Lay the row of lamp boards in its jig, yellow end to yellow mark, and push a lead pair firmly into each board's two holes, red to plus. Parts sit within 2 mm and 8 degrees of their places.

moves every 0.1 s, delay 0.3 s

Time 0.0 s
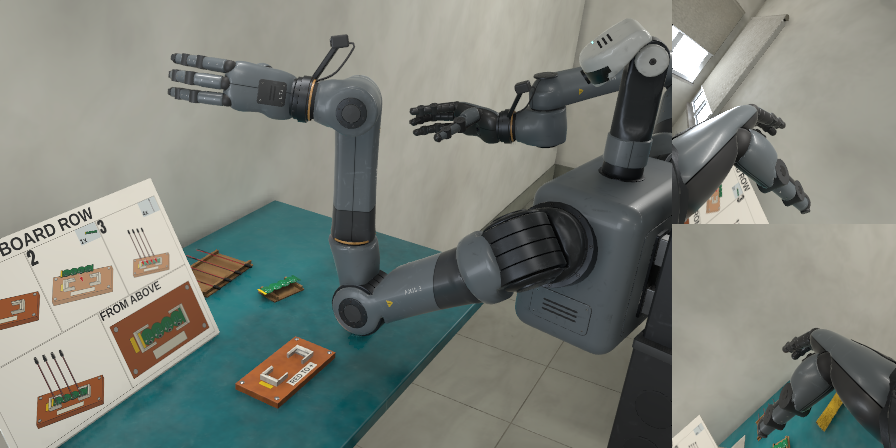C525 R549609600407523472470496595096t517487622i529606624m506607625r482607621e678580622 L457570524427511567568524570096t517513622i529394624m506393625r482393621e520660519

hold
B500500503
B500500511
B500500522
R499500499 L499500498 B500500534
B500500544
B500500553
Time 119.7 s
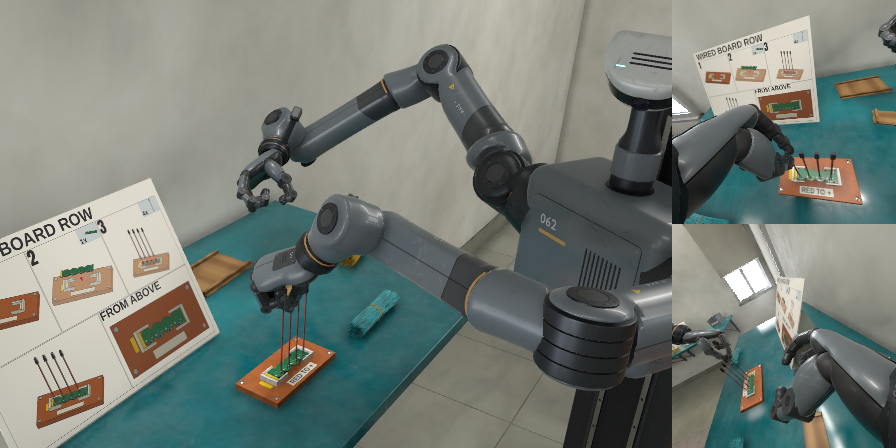C525 R476643573545548425413505451019t517522608i526571609m506544574r487540567e556587616 L487653501507595532600496493000t517462623i524447625m506455563r486457556e571607417

hold
hold
hold
L500502499
L500503499t501495499i499506498
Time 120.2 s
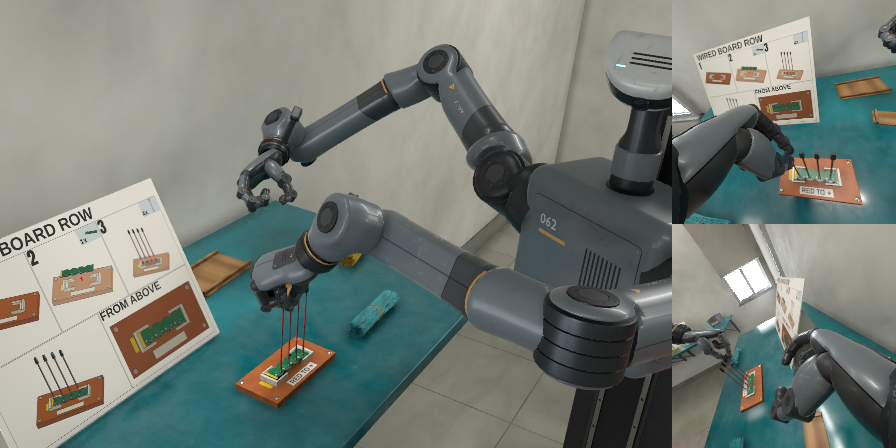C525 R476643573545548425413505451019t517522608i526571609m506544574r487540567e556587616 L487653501507595532600496493000t517462623i524447625m506455563r486457556e571607417

L501502500t500498499i500502499
Lt500501500i500499500
Lt500501500i500499500
Lt500502500i500498500
Lt500503500i500498500
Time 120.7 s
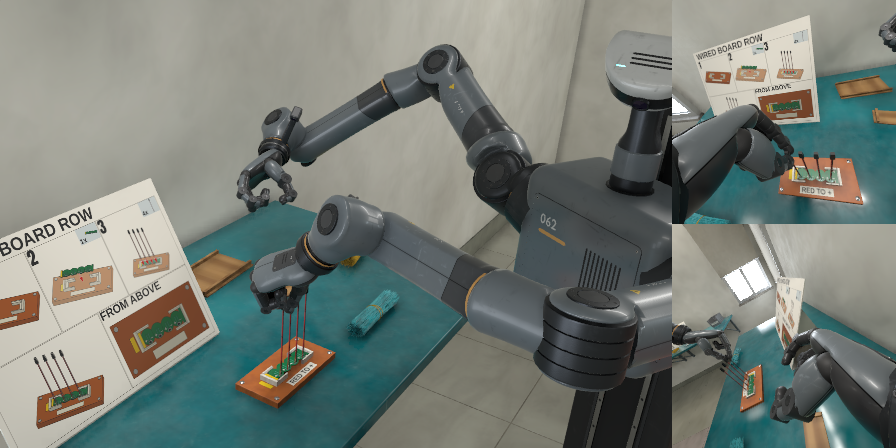C525 R476643573545548425413505451019t517522608i526571609m506544574r487540567e556587616 L487653501507595532600496493000t517463623i524447625m506455563r486457556e571607417

Lt501505500i501494500m500501502r500501502
L500500500i501493500m500501506r500502505
Lt500502501r500503506
Lm500500506r500502507
Lm500500506r500501505
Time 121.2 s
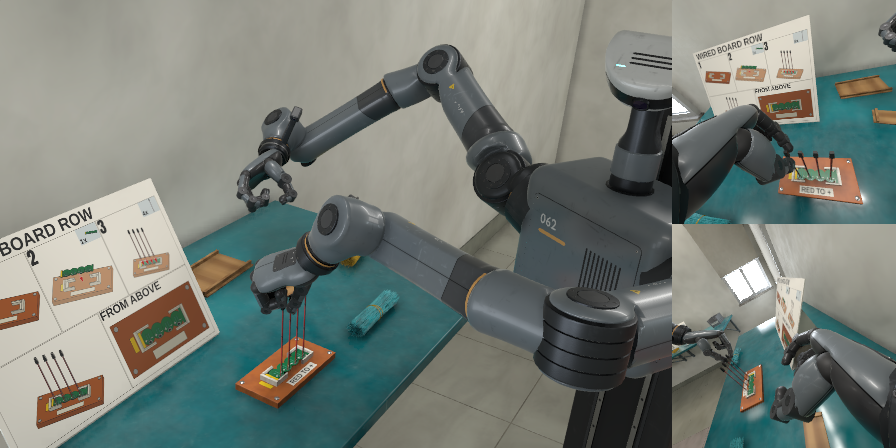C525 R476643573545548425413505451019t517522608i526571609m506544574r487540567e556587616 L487654501507595532600496493002t517468623i524442625m506456564r486457557e571607417

Lm500500505r500500504
hold
Lt500501500
Lm500500501
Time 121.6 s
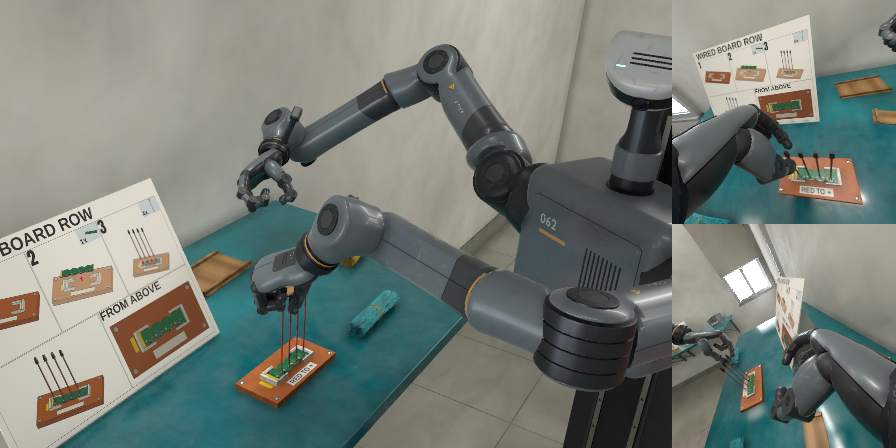C525 R476643573545548425413505451019t517522608i526571609m506544574r487540567e556587616 L487654501507595532600496493005t517469624i525438625m506456573r487460566e571607417

L500499500
L500491500
L500482500e501489501
L500473500e502485501
L501467500t500502500i500497500e502483502
L500460499t500508500i501492500e502480504
